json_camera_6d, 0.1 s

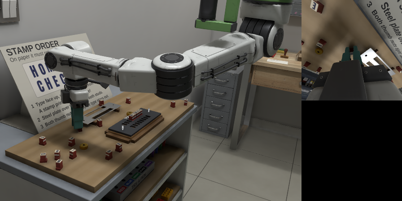R -235 73 1004, -7 93 36, -45 -35 82, 13. Base. Camera 487, 7 -93 -35
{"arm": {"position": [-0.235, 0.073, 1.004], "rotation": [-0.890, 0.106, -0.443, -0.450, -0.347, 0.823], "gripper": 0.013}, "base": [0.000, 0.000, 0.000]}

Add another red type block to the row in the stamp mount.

{"arm": {"position": [-0.233, 0.057, 0.998], "rotation": [-0.888, 0.107, -0.446, -0.454, -0.346, 0.821], "gripper": 0.000}, "base": [0.000, 0.000, 0.000]}
